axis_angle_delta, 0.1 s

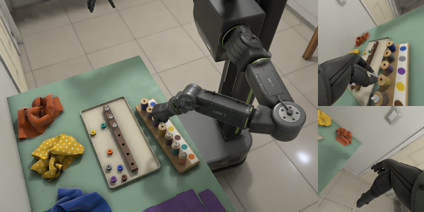R 493 -281 248, 0 0 -100, 100 0 0, 81, tips 13 -10 103, 18 89 104, 3 90 105, -11 90 102, -24 88 86. L 393 278 116, 1 0 -100, -87 48 -1, 4, tips 13 -28 105, 13 -51 105, 6 -38 53, -8 -35 48, -18 -35 43. Base. Camera 594 910 1065, -18 -58 -79, -96 29 0

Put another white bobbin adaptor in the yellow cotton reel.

right position: 0.0 0.0 0.0; rotation: -0.52 -0.84 -0.13 0.1
left position: -0.3 0.1 -0.5; rotation: -0.04 0.63 -0.78 0.6; gripper: 0.0; thumb: 0.2 -1.6 -0.5; index: 0.2 1.5 -0.5; ring: 0.0 0.1 0.1; little: 0.0 0.0 0.0
base: 0.0 0.0 0.0
